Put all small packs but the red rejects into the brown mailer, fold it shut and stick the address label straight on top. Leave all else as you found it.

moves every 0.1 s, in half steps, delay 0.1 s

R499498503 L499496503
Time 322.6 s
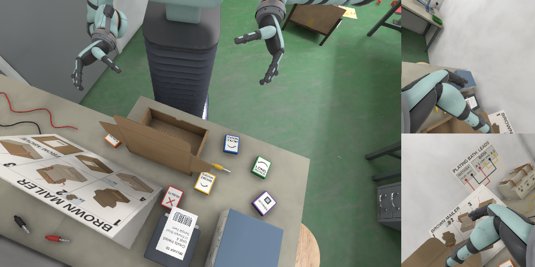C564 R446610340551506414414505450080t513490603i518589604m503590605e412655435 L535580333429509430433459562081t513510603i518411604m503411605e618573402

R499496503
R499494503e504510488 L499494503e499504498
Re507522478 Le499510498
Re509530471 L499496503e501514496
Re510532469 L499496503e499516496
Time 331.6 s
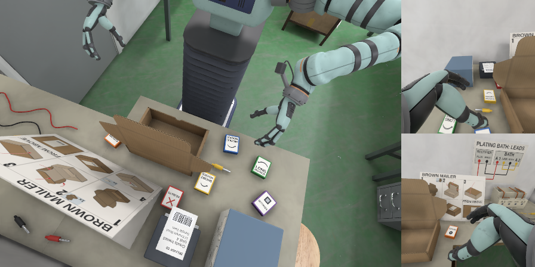C564 R445616370545577454428500430069t513498604i518581605m503580605e409568472 L551626317436577495493500600070t513502604i518419605m503420605e644577371

R488552454501494502500t500494500i500505500m500506500 L497494520503466498500t500495501i500503501m500502500
R484570437502492503500 L494492522502454496500t500499500i500502500m500501500
R481578426502492503500i500502500 L491492524504448495500t500497500m500501500
R482572433502492503500 L489500526505452496500t500494500i500503500m500502500e438464459
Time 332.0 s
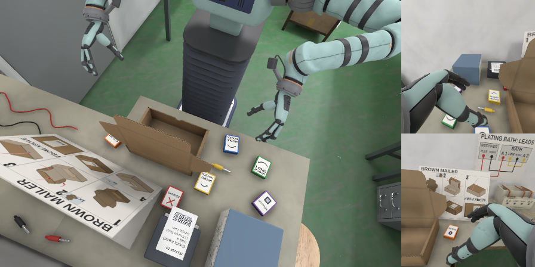C564 R442629359546578458432501427080t513493604i518586605m503586605e408575457 L550625320441578480466498594066t513499605i518421606m503421605e638578365

R483564442501492504500 L491506524504458495500t500501500i500499500m500501500e424430463
R483562445501494504500 L495508524504458495500i500499500m500499500e414432467
R483570438501494504500 L495520526504452495500m500499500e401454462
R483576432501492504500 L493542528502446493500e382476457
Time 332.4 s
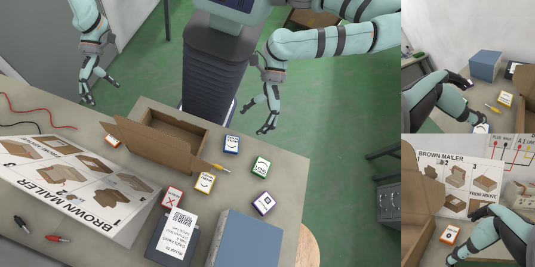C564 R438642347547580462436501423080t513492604i518586605m503586605e409581447 L549627324450580466441497580064t513498605i518421606m503422605e626567360

R484566437501492504500 L491560524505446494500e371486463
R488548454501496504500 L490572523505444494500e369498470
R494520479 L492580526505444494500e367520478
R500500497498500501500 L493582528504448495500e389542484
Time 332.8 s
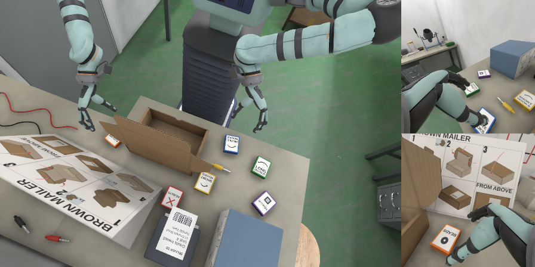C564 R434657334547581466440501420080t513492604i518586605m503586605e413589433 L547640328470583452413498550067t513500605i518421606m503421605e599564352

L495570524504456495500e425556487
L498552517503468498500e456554491
L500526507502484499500e479532496
L501504502
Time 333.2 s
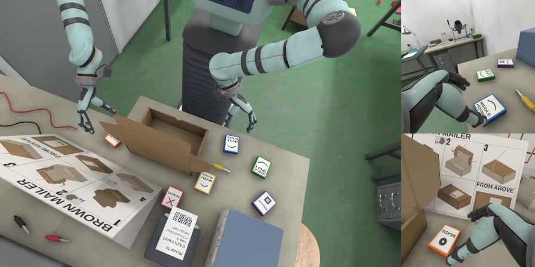C564 R434658333547581465441500420080t513492604i518586605m503586605e413590432 L547656333491584447402500518067t513500605i518421606m503421605e581574350

hold
hold
hold
hold
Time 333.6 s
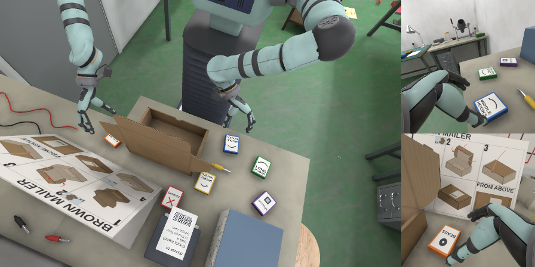C564 R434658333547581465440500420080t513492604i518586605m503586605e413590432 L546657333492585448401501516067t513500605i518421606m503421605e580575350

R504496502 L504498499
L503498498
hold
hold
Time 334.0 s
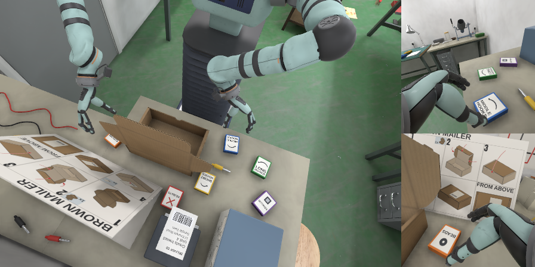C564 R434658333547581465440500420080t513492604i518586605m503586605e413590432 L547657333492585448401501516067t513500605i518421606m503421605e581575349

L501522489
L501546474
R504498502 L499550468
L498546471500500503500t500499500i500502500m500503500
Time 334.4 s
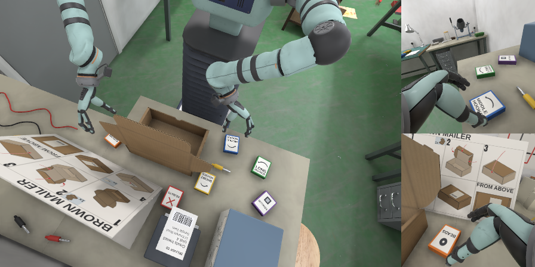C564 R434658333547581465440500420080t513492604i518586605m503586605e413590432 L546663330492585448401501516067t513500605i518421606m503421605e580579349

L499536478t500493500i500507500m500508500
L499524486t500490500i500511500m500512500e486514501
L501510494t500490500i500511500m500511500
Lt500492500i500504500m500505500
